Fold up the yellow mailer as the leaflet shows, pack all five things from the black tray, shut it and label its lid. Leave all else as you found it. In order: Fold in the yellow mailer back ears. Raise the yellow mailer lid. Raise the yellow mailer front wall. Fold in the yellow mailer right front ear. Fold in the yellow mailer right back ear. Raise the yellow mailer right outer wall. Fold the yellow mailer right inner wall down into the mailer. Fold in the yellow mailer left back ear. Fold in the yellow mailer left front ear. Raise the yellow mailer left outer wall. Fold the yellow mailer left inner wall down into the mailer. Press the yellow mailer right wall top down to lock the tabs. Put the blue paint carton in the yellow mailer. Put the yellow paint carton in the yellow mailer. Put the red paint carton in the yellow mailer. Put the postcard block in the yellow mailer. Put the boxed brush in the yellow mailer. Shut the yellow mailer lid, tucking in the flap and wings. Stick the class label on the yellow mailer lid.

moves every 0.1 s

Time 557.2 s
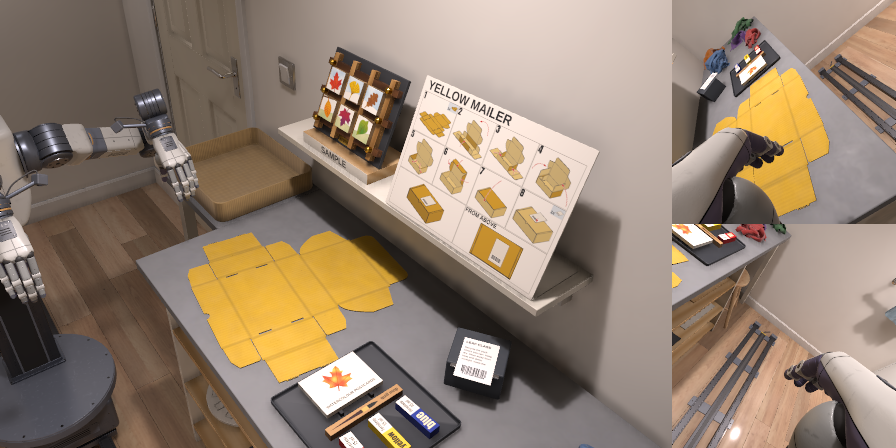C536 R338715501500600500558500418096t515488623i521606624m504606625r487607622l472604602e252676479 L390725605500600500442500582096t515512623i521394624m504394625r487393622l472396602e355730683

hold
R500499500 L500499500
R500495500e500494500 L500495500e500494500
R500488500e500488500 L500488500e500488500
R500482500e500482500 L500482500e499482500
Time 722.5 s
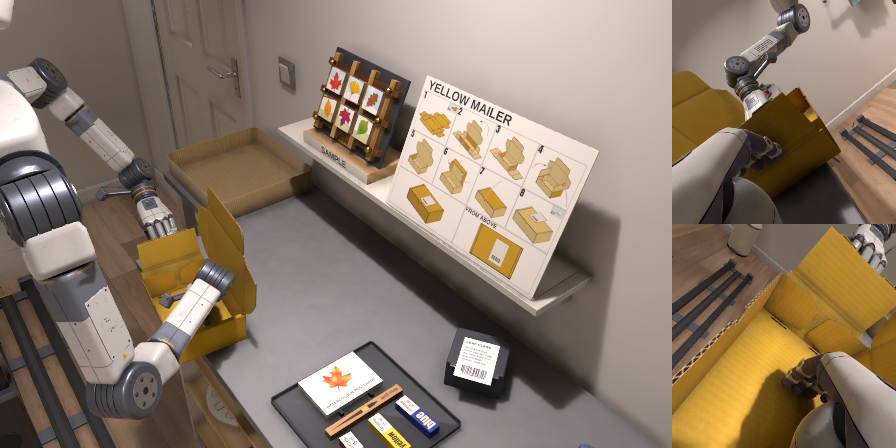C536 R417767524501600502451499587080t515500625i521594626m504594625r487595621l472595607e408715427 L382754574521591464455541579087t515504624i521402626m504401625r487401622l473405607e316656617

Rt496501499 L506494495496500498500t500486501i500512500m500512500r500511500l500512504
L507494494496500498500t500489500i500510499m500512500r500513500l500511501
Rm501497501 L507494494496500498500t500488500i500511500m500512500r500513500l500503500
L506493494496500498500t500494500i500511500m500511500r500512500
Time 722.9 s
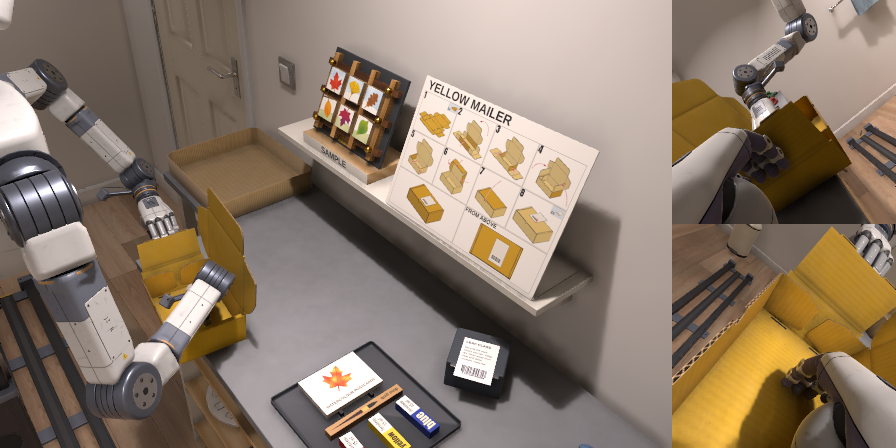C536 R417767524500600502451499587080t515499624i521594626m504595625r487595621l472595607e408715427 L384751572523588460456547577056t515488625i521416625m504417625r488417621l473417610e316656616

L506493494496500498500t500496500i500505500m500505500r500505500l499501499
L506494494497500498500t500501500i501500500m499500500r500503500
L506494494497500498500t500492499i500503500m500501500l500503500
L506494493496500498500t501483497i500508499m500504499
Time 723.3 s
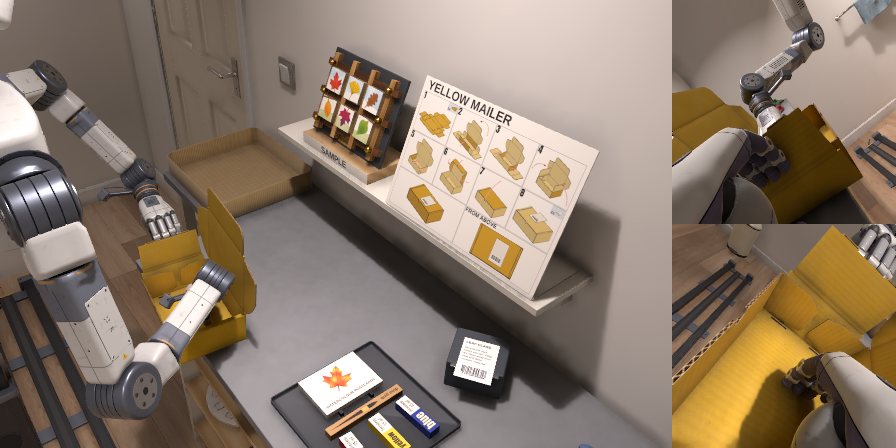C536 R417767524500600502451499587080t515499624i521594626m504595625r487595621l472595607e408715427 L386748569526586456458551575046t515483624i521421625m504422625r488421621l472419609e316657616

Rt497501501 L506494493496500498500t501476495i499513498m500507498
L506494494496500498500t500505500i500499500m500499500
L506495496497500499500t499513502m500495501
L504498498m500493502
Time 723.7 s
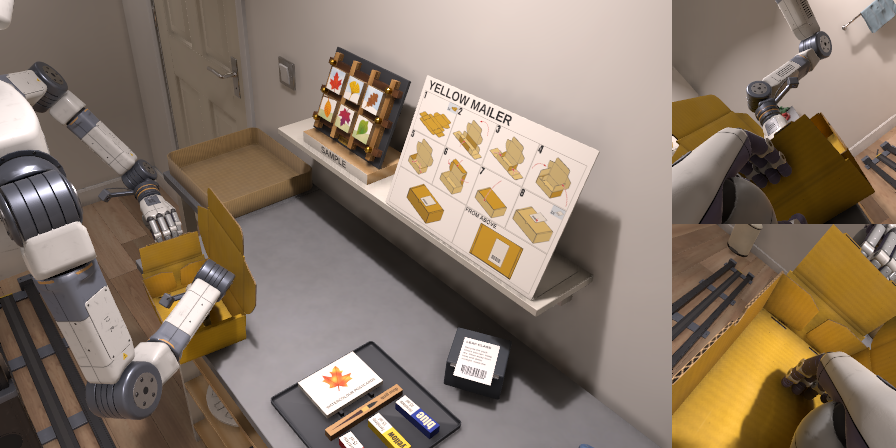C536 R417767524501600501451499587080t515500625i521594626m504594625r487595621l472595607e408715427 L387746567528583451459556572043t515481624i521423625m504423625r488421621l473419609e316658616

Lm500495501
Li500499500m500497501
L501500500
L502500498
L508499490
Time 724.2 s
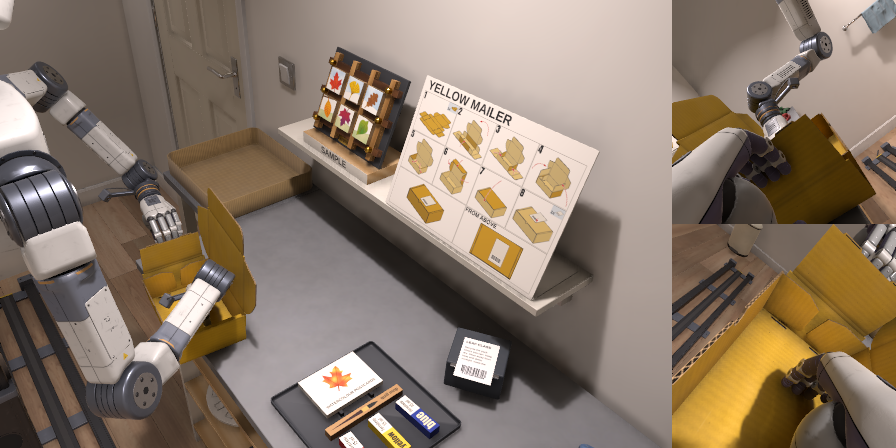C536 R417767524501600501451499587080t515500625i521594626m504594625r487595621l472595607e408715427 L388746566528583451459556572048t515484624i521422625m504420626r488421621l473419609e317658616

L515499481
L517501476498500499500m499500500
L516505476497500498500
Rt498500499 L514510480
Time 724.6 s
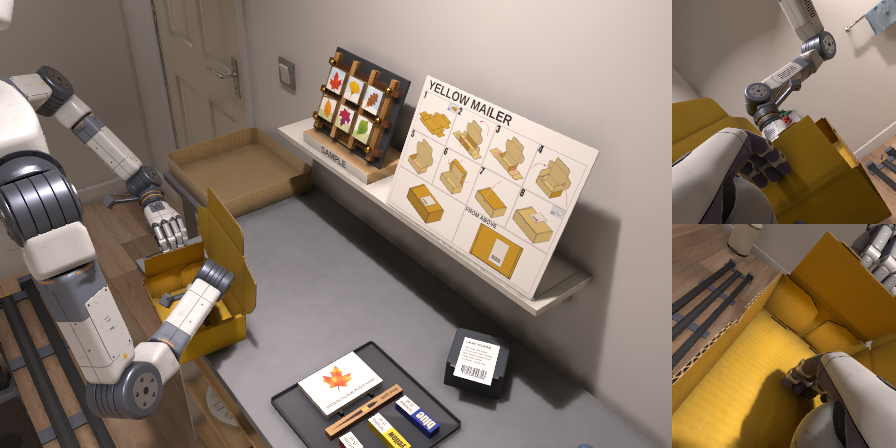C536 R417767524501600501451499587080t515500625i521594626m504594625r487595621l472595607e408715427 L393746558529582450460558571047t515484624i521422625m503421626r488421621l473419609e320661615

L513514482m500500499
L511518485m501499500
L508520488502500502500
L506518492507500504500i500498501
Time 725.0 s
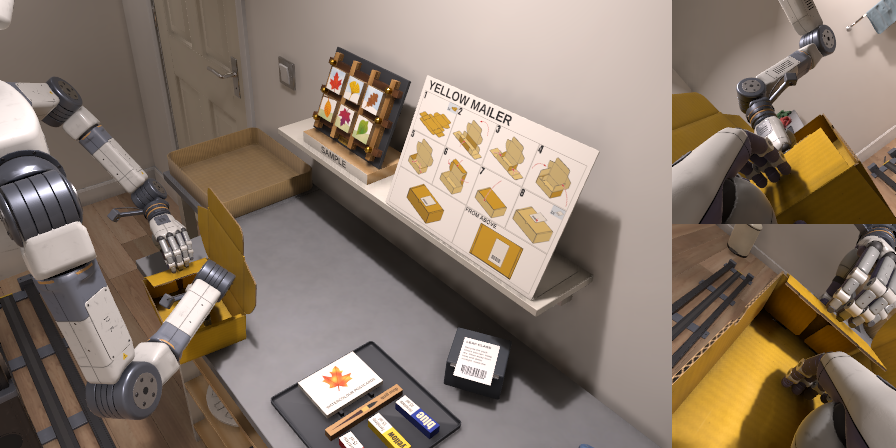C536 R417767524500600502450499587080t515499624i521594626m504594625r487595621l472595607e408715427 L396752552529581450460558571047t515484624i521422625m504422625r488421621l473419609e325667613

L504514494511500507500i500499500
L504510495515500509500
L504509496517500510500
Rt498500501 L505509496518500510500i500501500
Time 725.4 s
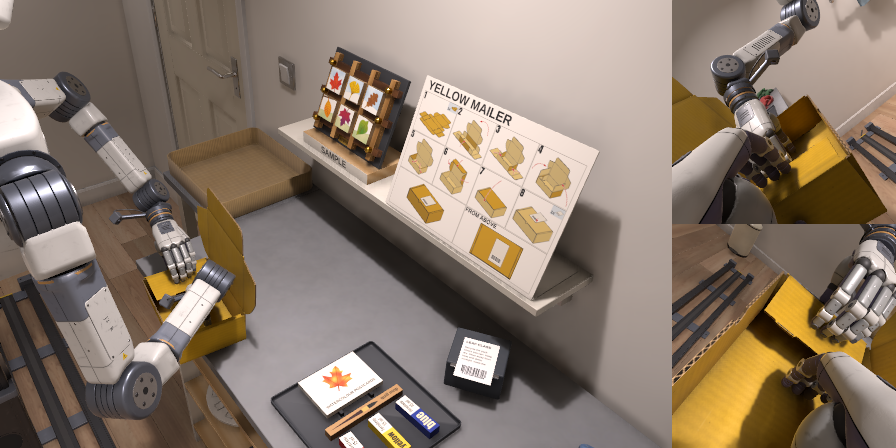C536 R417767524501600502450499587080t515499624i521594626m504594625r487595621l472595607e408715427 L397756550520591465455540580049t515484624i521421625m504420625r488421621l473419609e332662614

L504511496518500511500
L504513497518500511500m500502500
Rt498500500m502497501 L504515498517500510500
L503510499512500507500
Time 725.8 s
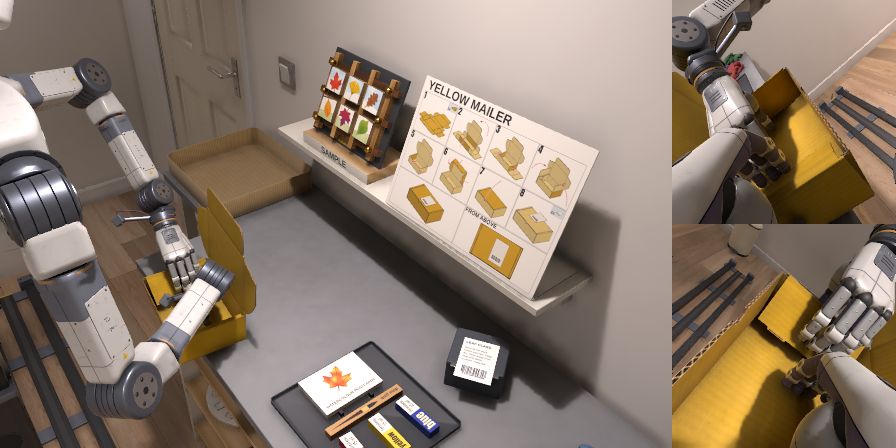C536 R417767524501600501450499587080t515499625i521594626m504594625r487595621l472595607e408715427 L398761550507599487451514586048t515485624i521421625m504421625r488421621l473419609e348653612

hold
Lm499502500
Li500501500m499502500
Lm499502500
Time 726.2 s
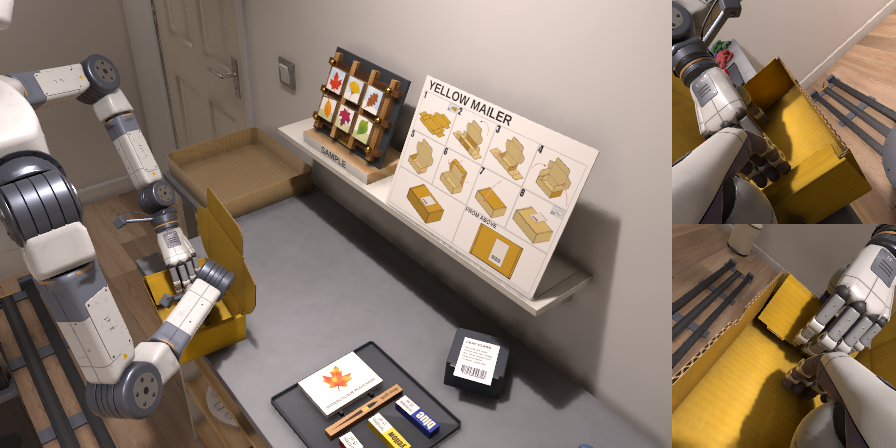C536 R417767524501600501451499587080t516499625i521594626m504594625r487595621l472595607e408715427 L398762550504600492451509587048t515485624i521421625m504422625r488421621l473419609e352651611

Rm501497502 Lm500501500
L501502501t500495500r500505500l500504500
L500502503i500499500m501500500
L499502505t500501500i500501500r500505500l500505500
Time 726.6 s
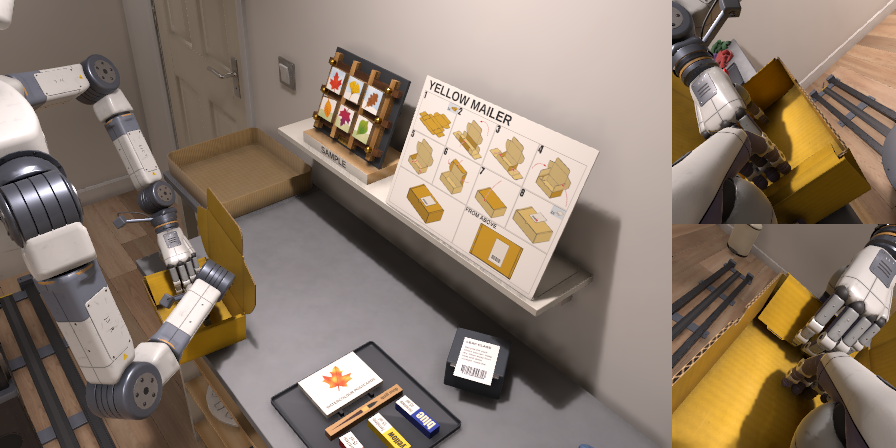C536 R417767524501600502451499587080t516500625i521594626m504594626r487595621l472595607e408715427 L397762550504600492451509587046t515482624i521421625m504422625r488424621l473422609e352651611

L499502505t500495500i500505500m500503500r500501500
L498502505501500501500i500505500
L498502505t501494500l500502500
Rm500497501 L499501505t500495499i500505499m500504499l500503500
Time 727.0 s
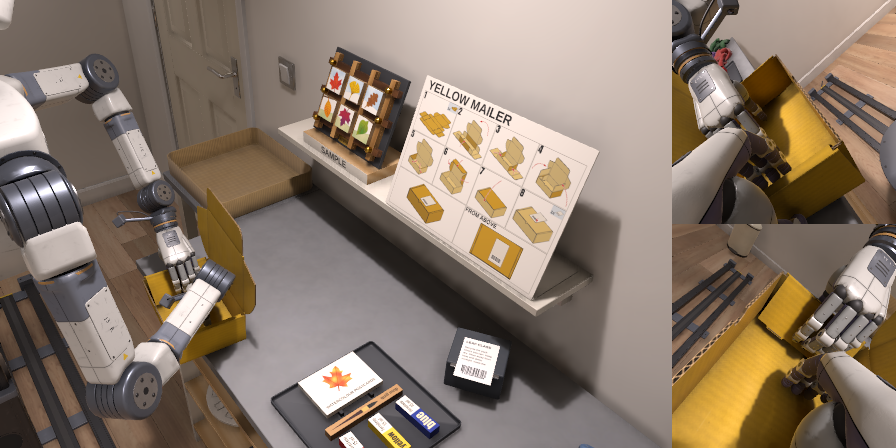C536 R417767524500600502450499587080t516500625i521594626m504594626r487595621l472595607e408715427 L396762552504600493451508587040t515478624i521423625m504423625r488425622l473425609e351651612

L500501504t500496499i500506499m500504499l500503500
Rt498499500 Lt500497499m500505499l500503500
Lt500498500i500505500m500504500r500501500
R501501501500500500500
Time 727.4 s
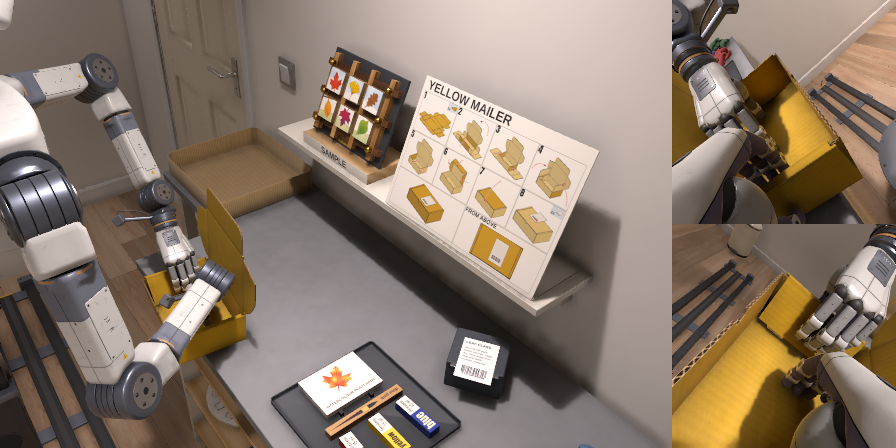C536 R417767524500600502450499587080t515499625i521594626m504594626r487595621l472595607e408715427 L396763552503600493451508587033t515474623i521426625m504426625r488425622l472429609e351651612

Lt500498500i500504500m500503500l500501500
R501501501m501498500 Lt500498500i500505500m500504500r500501500l500502500
Rt501500500 L500500500t500496499i500505499l500502500
Lt500494499i500505499m500504499r500501500l500502500
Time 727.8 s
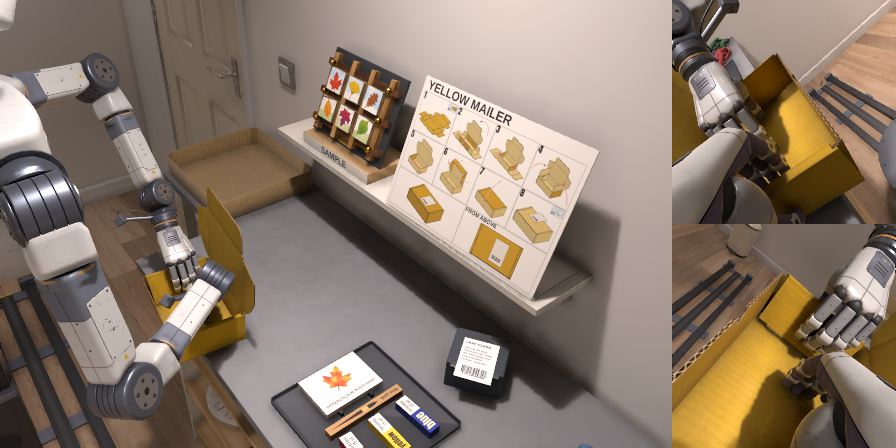C536 R418767524500600502451498587080t514499625i521594626m505593626r487595621l472595607e408715427 L396763553503600493451508587029t515473624i521429625m504428626r488426622l472430609e351651612

Lt501493499i500506499m500504499r500501500l500502500
Lt501492498r500501500
R501503499t501501500 Lt501491498i499506499m500504499r500501500l500502500
R501508496498499500500m499501500 L498501501t501489497i499506499m500504499r500502500
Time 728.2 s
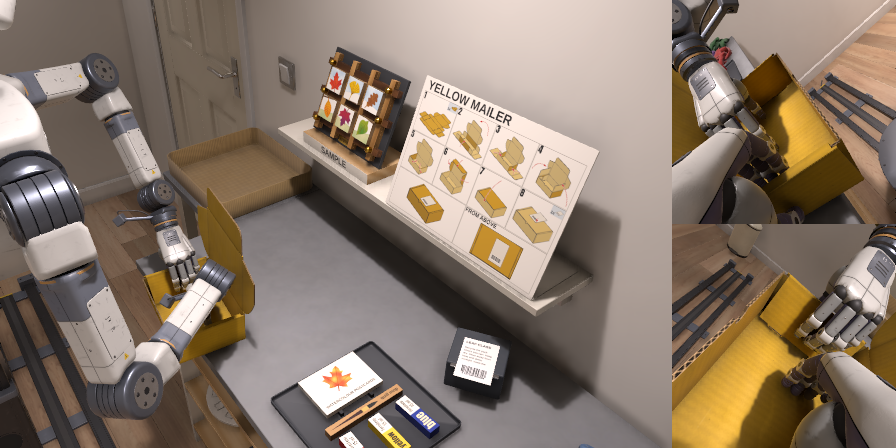C536 R418767524500600502450498587080t515498624i521594626m505593626r487595621l472595607e408715427 L396763553503600493451508587025t515471623i521431625m504431625r488427621l472433609e351651612

R501512493 L497501502501499500500t501488497i499507499
R500513493t501501500m499501500 L497501503t501488497i500507499m500504500r500502500l500501500
R500513494498500501500 L498501503500500500500t502489497i500508498m500504499r500502500l500502500
L499500502499500499500t502489497i500509498m500505499l500503500
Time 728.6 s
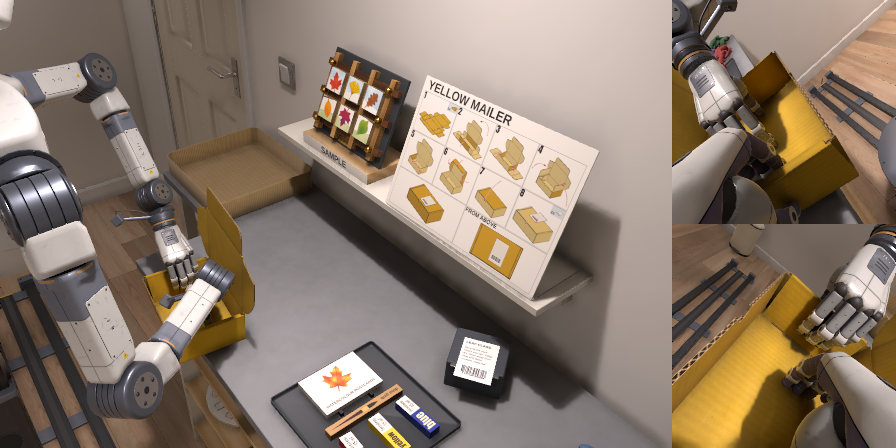C536 R418767524501600501450500586079t514500624i520595626m504595625r487595621l472595607e408715427 L395763554504600494450507586017t515466622i521433625m504433625r488430621l472434610e350651612

Rt503499500i501499500 L499500502t502489496i500510497m501507498r500502500
L499500502499500500500t502488496i500511497r500502500
Lt503486496i500512497m500507498r500502499l501503499
Rt503498500 Lm500507498r500503499
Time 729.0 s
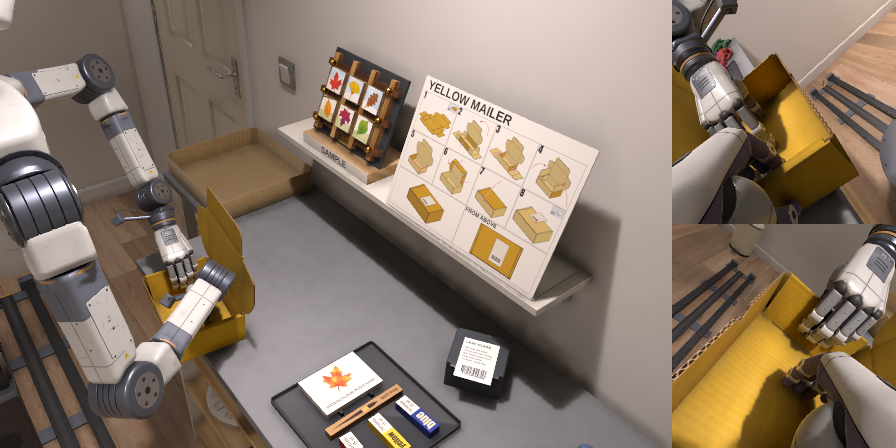C536 R418767524500600501450500587080t514500624i521595625m504595624r487595621l472595607e409715427 L395763554505600493450509586015t515465622i521434625m504434625r488432621l472436609e348652613

Rm500499502 Lt503484494i500513496m500508497
Rt504498500i501498500m500498502 Lt503483494i499514496m500509498l500501500
Lt503482493i499514496l500501500
Lt503481492i499514495m501508497r500501500
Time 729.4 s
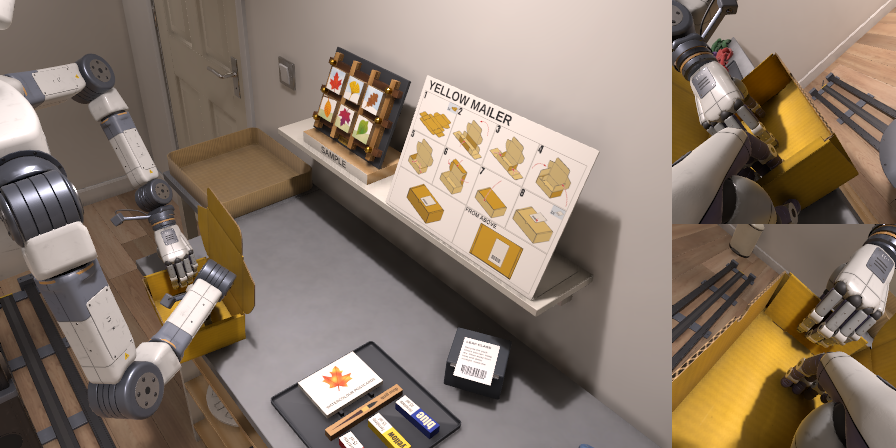C536 R418767524500600501450499586079t514500624i522593625m504595625r487595621l472595607e409715427 L395763554504600493450509586012t515464623i520437625m503436625r488434621l472437609e348651613

Ri500501500 Lt503479491i500515495m501509497r500501500l500502500
Rt504498501i499501500 L500501501499500499500
L500500500498500499500t504478491i500515495r500502500l500502500
Rt505498501 L500500500498500499500t504477490l500503500
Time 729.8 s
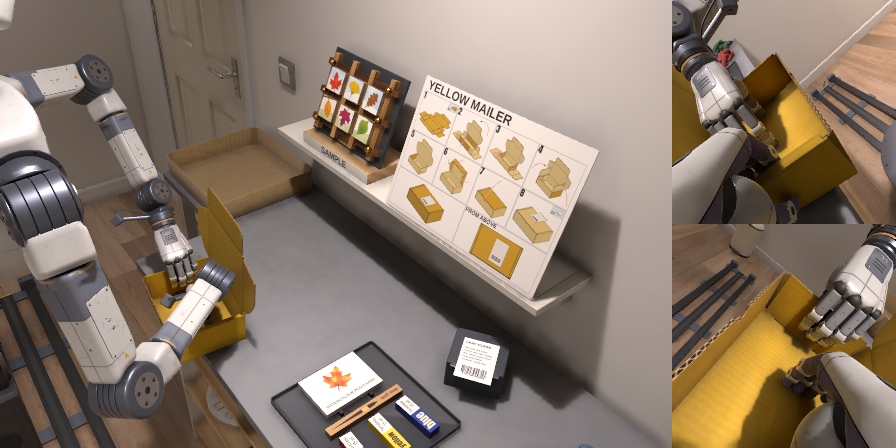C536 R418767524500600501450499586079t514500625i521594625m504594625r487595621l472595607e409715427 L395763554505600492450510586005t515461622i521441624m504440624r488436621l472438609e347652613

Rt505497500m500499502 L501499499497500499500t504477490i499513496m500506498l501502500
L501499499t504476489i499514495m500507498r500502500l501503499
L501499499498500499500
Rt505498499 Lt504475488i499515494m500508497r500502500
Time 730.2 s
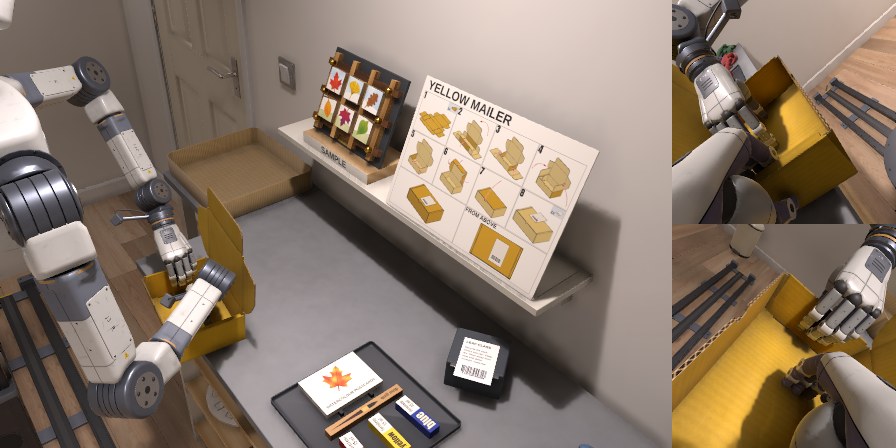C536 R418767524500600501449499586079t514499625i521594625m504594625r487595621l472595607e409715427 L395763554507599489451513586003t515460622i521442624m504441625r488438621l472439609e344654613

Rm500500502 Lr500502500l500502500
hold
hold
Rm500500501 Lr500502500l501503499
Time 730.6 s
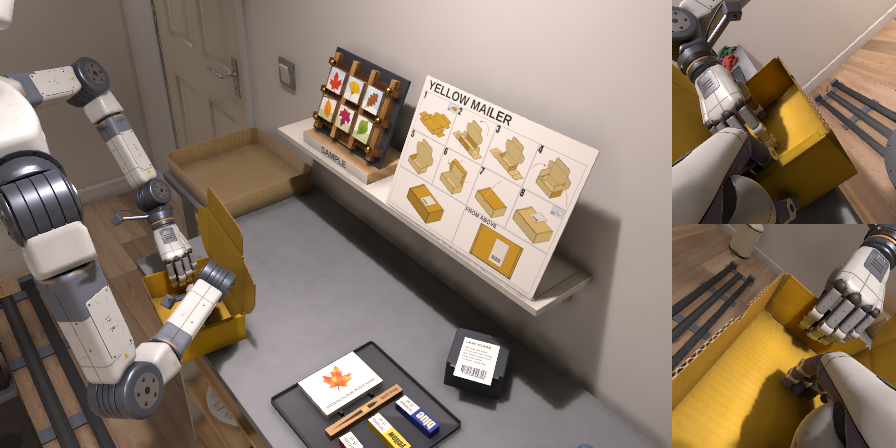C536 R418767524500600502449498586080t515499624i521594625m504594626r487595621l472595607e409715427 L395763554507599489451513586003t515460622i520442624m504441625r488439621l472439610e344654613

R500513495497500500500 L502502498501500501500t504478490i500513495m501506497
Rt505498500 L502506498504500503500t504480492i500511496m501505498
L502510497507499505500t504482492i500510496l501502500
Rm500501502 L502514497509499505500t503483493l500501500
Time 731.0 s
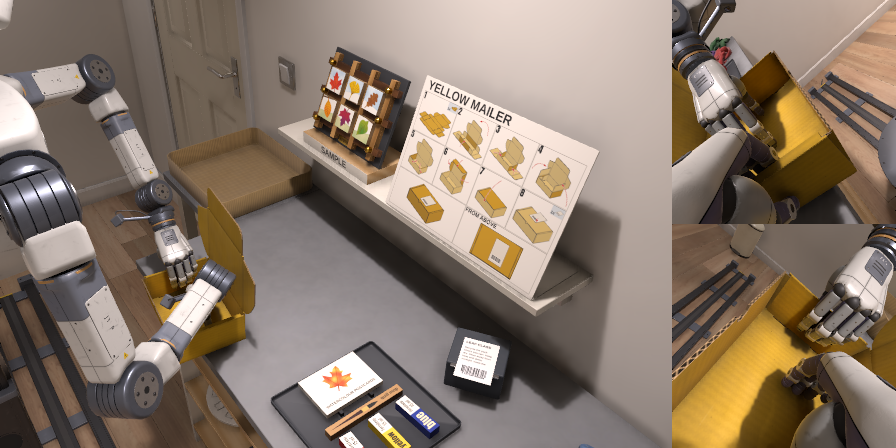C536 R418767524501600502449499586080t516499624i521594625m504594625r487595621l472595607e409715427 L395764554503600495450506587004t515461622i521443624m504442624r488440621l472440609e349652612

Rt505498501 L502515498507499505500t502482493
L501511499504500503500t502483493i499508497l500501500
L501507500m500503499r500501500
Rt503499500 Lt502483493i499507498
Rt502499500
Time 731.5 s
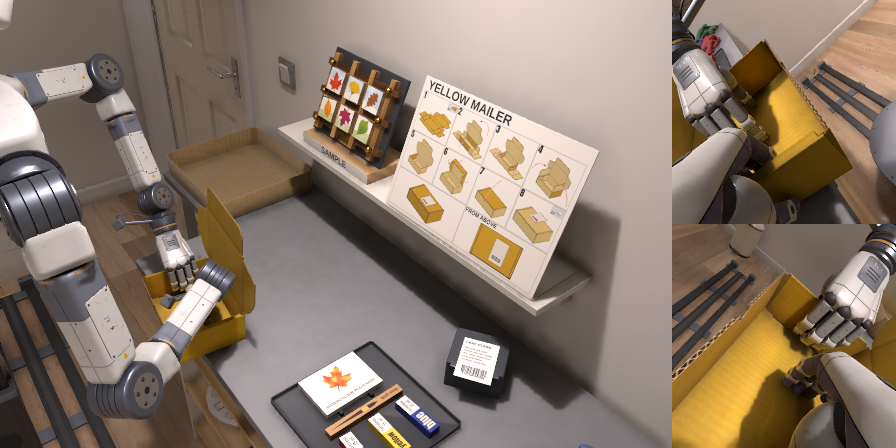C536 R418767524501600502450499586081t517499625i521594625m504594625r487595621l472595607e409715427 L395766554500600500450500587004t515462622i520443624m504442624r488441621l472441609e355650610

Ll500501500
Lt502484494
Rt501500499 Lt502485495i500507498m500503499
Lt502488496i500505498m500502499l500501500
Lt502490497i500504499m500501500
Lt502491497i500503499
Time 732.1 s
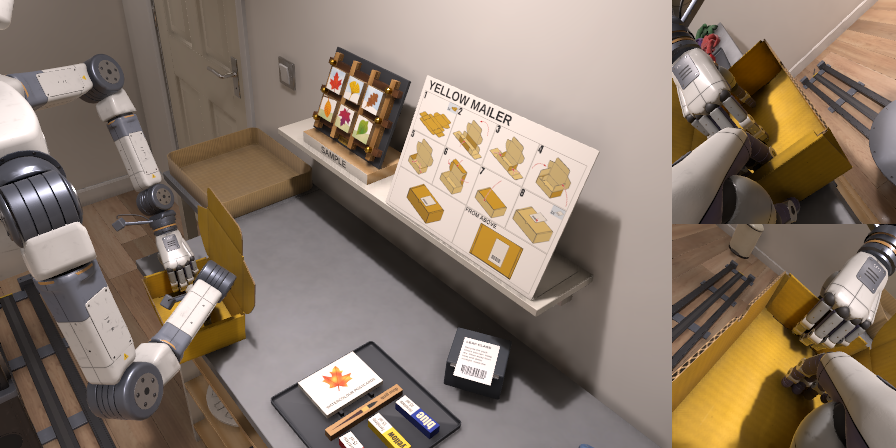C536 R418767524500600502450498586081t516498624i521594625m504595625r487595621l472595607e409715427 L395766554500600500450500587005t515462623i521443624m504442624r488441621l472442609e355650610

Rt500500501 Ll500501500
Lt502492498i500503499m500501500r500499500
Rt500501501
Rt499501500 Lt501493498i500502499
hold
Rm501500501
